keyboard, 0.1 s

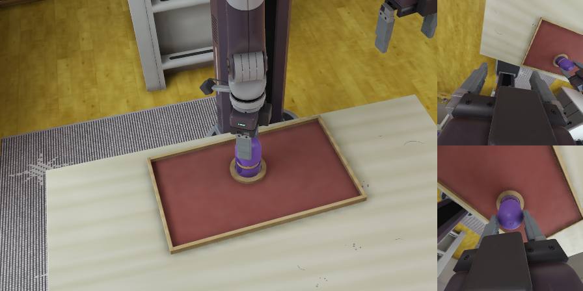R 19 857 738, 0 100 -1, -27 -1 -96, 54. L 325 650 817, 0 100 0, -93 0 -37, 94. Base. Camera 954, -4 76 65, 100 5 0

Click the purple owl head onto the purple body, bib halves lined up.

R> f2 x10
